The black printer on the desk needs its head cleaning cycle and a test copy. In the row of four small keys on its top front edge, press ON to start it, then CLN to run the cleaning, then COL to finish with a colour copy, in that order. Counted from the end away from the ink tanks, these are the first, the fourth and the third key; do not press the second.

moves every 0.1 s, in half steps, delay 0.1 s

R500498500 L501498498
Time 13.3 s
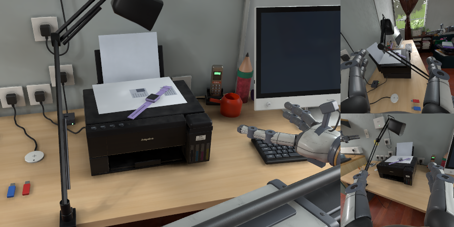C530 R550593406439507579579505561126t500425646i512574647m488574647e567585344 L374569453594507533532518407126t500575645i512426647m488426647e332566413

R487500508497500493500
R465502522494500481500
R437506541489500470500 L498498499
R414508557485500465500
R400510566485500462500
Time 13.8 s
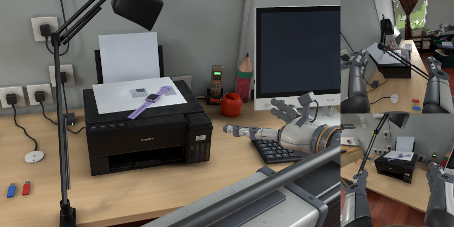C530 R542594412441519578579497561126t500425646i512574647m488574647e561581348 L374569453594507533532518407126t500575645i512426647m488426647e332566413

R396510568485502462500
R397510570485502462500
R397508570487500464500
R396508568487500464500
R396508568485502462500
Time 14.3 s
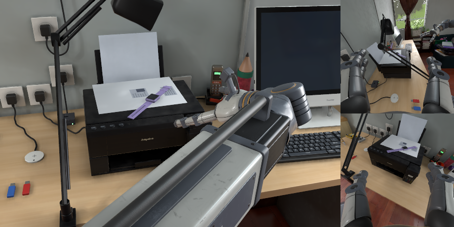C530 R516598430452547574575479562126t500425646i512574647m488574647e535571362 L374569453594507533532518407126t500575645i512426647m488426647e332566413

R396510568485502462500
R397510570488500462500
R396512568488500462500
R396512568485500462500
R394514570485502462500
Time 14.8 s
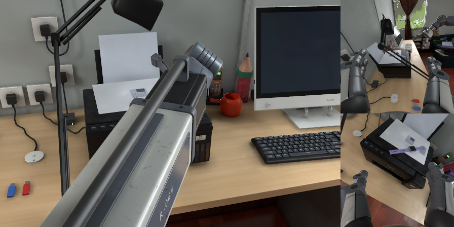C530 R491602447471568567566464565126t500425646i512574647m488574647e505563380 L374569453594507533532518407126t500575645i512426647m488426647e332566413

R396516571485502462500
R397518570487500464500
R400522569487500464500
R414520559488500465500
R433516546489500468500
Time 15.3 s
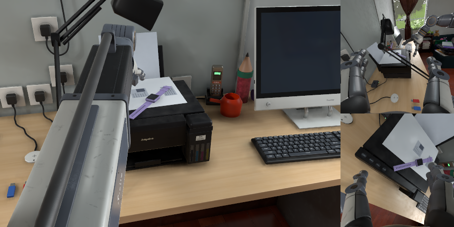C530 R465607465496581558553453570126t500425646i512574647m488574647e473560402 L374569453594507533532518407126t500575645i512426647m488426647e332566413

R460508526493500478500
R484502508497500490500 L502496497
hold
hold
hold
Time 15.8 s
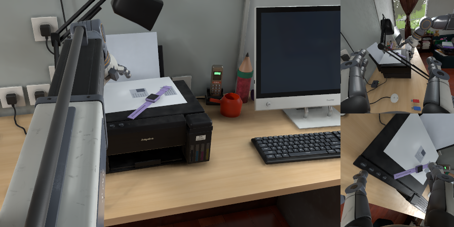C530 R459609469506584554547450572126t500425646i512574647m488574647e458560412 L374569453594507533532518407126t500575645i512426647m488426647e332566413

hold
hold
R502496497
hold
R502496497
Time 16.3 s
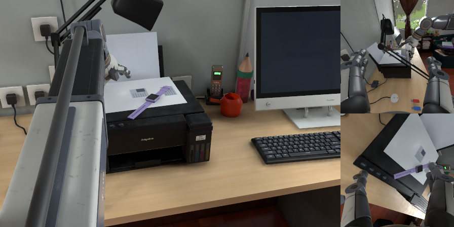C530 R459609469506584554547450572126t500425646i512574647m488574647e459560412 L374569453594507533532517407126t500575645i512426647m488426647e332566413

hold
hold
R492514504
R483532510
R482542512
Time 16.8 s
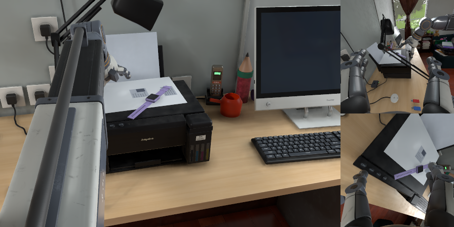C530 R458611470506584554547450572126t500425646i512574647m488574647e458561412 L374569453594507533532518407126t500575645i512426647m488426647e332566413

R490538508
R495532504
R497526500500500500500
R500512500
hold
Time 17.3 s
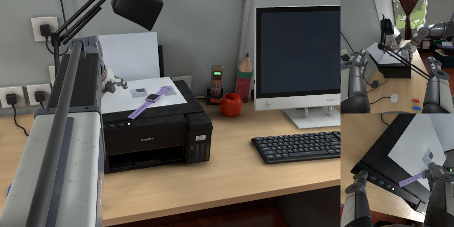C530 R456619472506584554547450572126t500425646i512574647m488574647e456568414 L374569453594507533532518407126t500575645i512426647m488426647e332566413

R500504500
hold
hold
R502486497
R506470495t500498499
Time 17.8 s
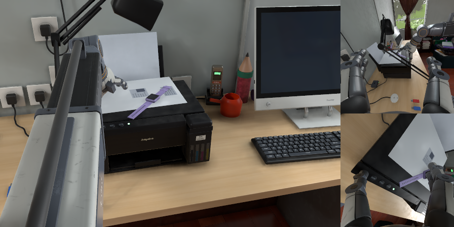C530 R455620472506584553547451573126t500426646i512574647m488574647e456568415 L374569453594507533532518407126t500575645i512426647m488426647e332566413

R526462498
R547468503t500499500
R571482511
R582492516t500501501
R572504516t500501500
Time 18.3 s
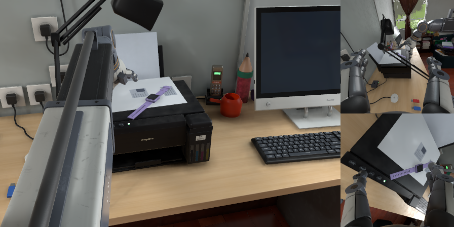C530 R466614473506584554547450573126t500424645i512574647m488574647e462564415 L374569453594507533532517407126t500575645i512426647m488426647e332566413

R551512514
R527518507
R512522504
R503524502
R500520503
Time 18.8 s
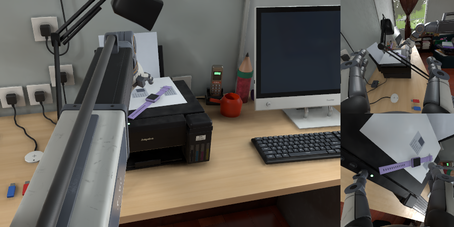C530 R475618476506584554547450573126t500425645i512574647m488574647e472567418 L374569453594507533532517407126t500575645i512426647m488426647e332566413

R500510500
R500502497
R501488496
R499472494
R482468490
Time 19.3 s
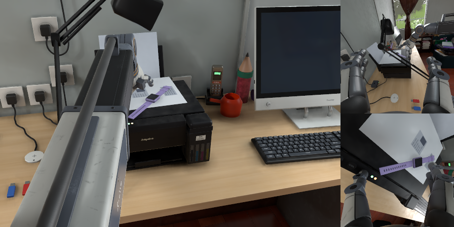C530 R475618476506584554547450573126t500425645i512574647m488574647e472568419 L374569453594507533532517407126t500575645i512426647m488426647e332566413

R466478486
R466500489
R478516497
R490526500
R497524500
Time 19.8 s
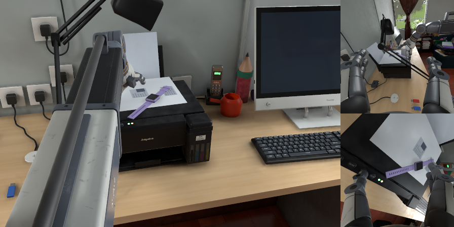C530 R468618475506584554547450572126t500425645i512574647m488574647e467566417 L374569453594507533532517407126t500575645i512426647m488426647e332566413

R501512498
R501506498
hold
hold
R502484494
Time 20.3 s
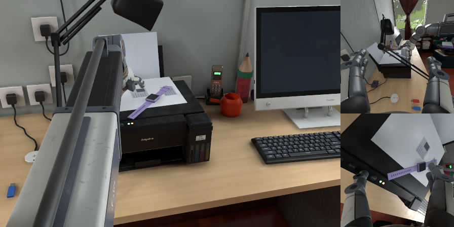C530 R468620475506584553547451573126t500426646i512574647m488574647e467568418 L374569453594507533532518407126t500575645i512426647m488426647e332566413

R502462487t500498500
R501436471
R498422454
R495420441t500501500
R493428434
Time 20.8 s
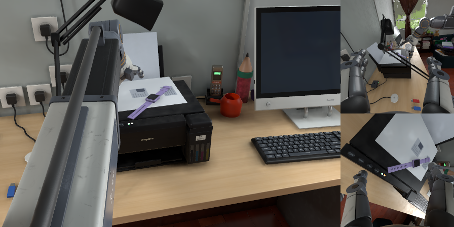C530 R468606467506584554547450572126t500424646i512574647m488574647e466557409 L374569453594507533532517407126t500575645i512426647m488426647e332566413

R492436428
R491442425
R492454435
R493468454
R497484476
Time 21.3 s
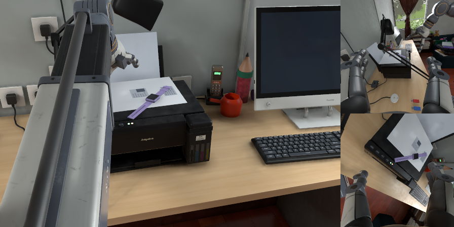C530 R466594452506584554547449572126t500425645i512574647m488574647e465548396 L374569453594506533532518407126t500575645i512426647m488426647e332566413

hold
hold
R501498498
hold
hold
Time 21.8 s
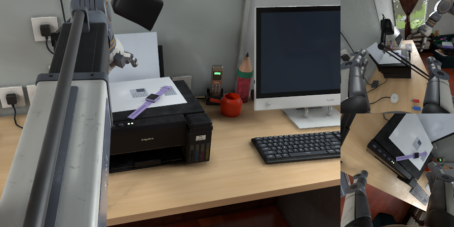C530 R465593450506584554547450572126t500425645i512574647m488574647e464547393 L374569453594507533532517407126t500575645i512426647m488426647e332566413

hold
hold
hold
hold
hold
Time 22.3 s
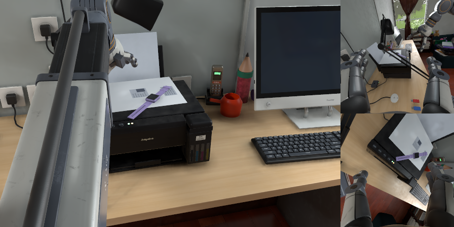C530 R465593450506584554547450572126t500425645i512574647m488574647e464547393 L374569453594507533532518407126t500575645i512426647m488426647e332566413

hold
hold
hold
hold
hold
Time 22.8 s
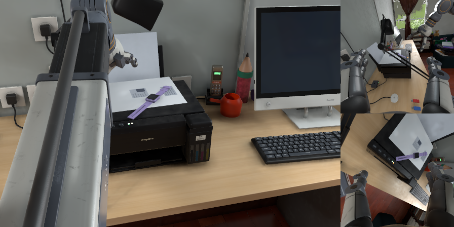C530 R465593450506584554547450572126t500425645i512574647m488574647e464547393 L374569453594507533532517407126t500575645i512426647m488426647e332566413

hold
hold
hold
hold
hold
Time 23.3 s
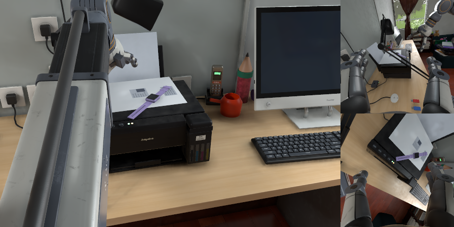C530 R465593450506584554547450572126t500425645i512574647m488574647e464547393 L374569453594507533532517407126t500575645i512426647m488426647e332566413

done
